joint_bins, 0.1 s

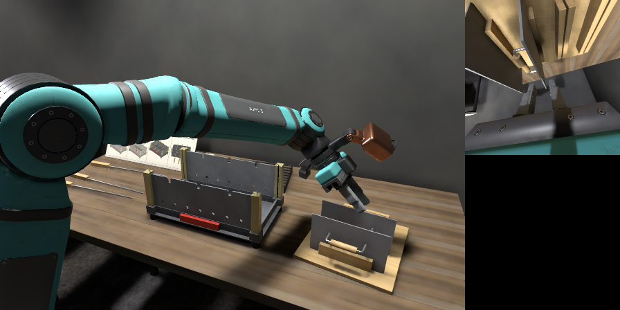R joints 8 15 94 -48 65 92, 809 -257 130, 11 -70 -71, 99 15 0, 26. Base. Camera 117 -477 546, 68 62 -39, 66 -75 -2

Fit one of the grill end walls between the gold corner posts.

128 129 130 127 126 130 61 128 128 128
